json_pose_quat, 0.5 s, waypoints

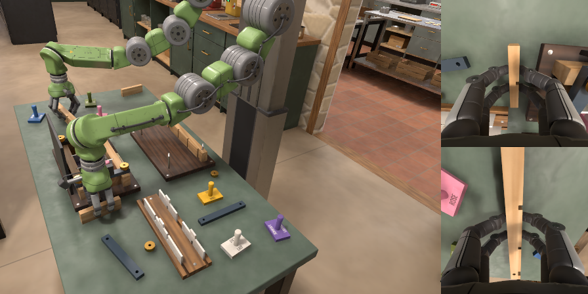R 589 -384 37, 0 -1 -100, 98 18 0, 18, tips 18 -17 146, 18 17 146, -18 17 146, -18 -17 146. L 628 207 31, 0 0 -100, 5 -100 0, 10, tips 18 12 146, 18 -14 146, -18 -13 146, -18 13 146. Base. Camera 756 907 697, -51 -66 -55, -82 56 9
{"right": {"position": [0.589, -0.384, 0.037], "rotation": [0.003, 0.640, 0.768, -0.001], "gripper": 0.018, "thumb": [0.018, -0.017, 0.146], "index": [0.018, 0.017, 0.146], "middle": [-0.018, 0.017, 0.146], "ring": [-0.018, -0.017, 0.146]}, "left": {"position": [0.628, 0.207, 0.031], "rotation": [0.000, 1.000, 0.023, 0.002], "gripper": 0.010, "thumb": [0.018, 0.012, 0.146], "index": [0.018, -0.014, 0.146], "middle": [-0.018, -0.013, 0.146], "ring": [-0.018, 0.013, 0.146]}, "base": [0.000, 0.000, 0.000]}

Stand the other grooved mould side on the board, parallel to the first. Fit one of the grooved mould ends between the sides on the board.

{"right": {"position": [0.555, -0.328, 0.089], "rotation": [0.000, 0.458, 0.889, -0.001], "gripper": 0.003, "thumb": [0.018, 0.005, 0.135], "index": [0.018, -0.015, 0.129], "middle": [-0.018, -0.016, 0.128], "ring": [-0.018, 0.015, 0.129]}, "left": {"position": [0.627, 0.207, 0.031], "gripper": 0.000, "thumb": [0.018, -0.004, 0.138], "index": [0.018, 0.010, 0.134], "middle": [-0.018, 0.009, 0.135], "ring": [-0.018, -0.009, 0.135]}}
